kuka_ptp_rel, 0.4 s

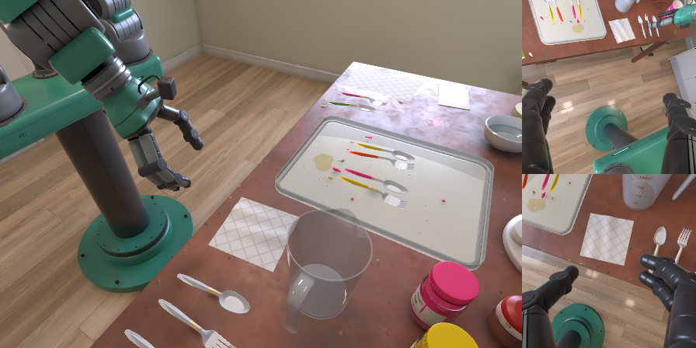R joints 2 9 -2 25 36 11 40, 704 -135 952, 42 25 -87, 42 -91 -6, 72, tips 0 -46 146, 12 44 146, -12 44 146. L joints 17 -5 15 27 0 23 63, 438 255 1195, 42 -39 -82, -29 -92 28, 126, tips 0 75 145, 12 -74 147, -12 -74 147. Camera 1024 -374 1275, -43 59 -68, 82 57 -2

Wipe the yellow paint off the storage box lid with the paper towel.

R: PTP_REL {A1 0.72, A2 3.69, A3 -6.82, A4 -3.11, A5 3.52, A6 -0.64, A7 13.20}
R: GRIP(72.5)
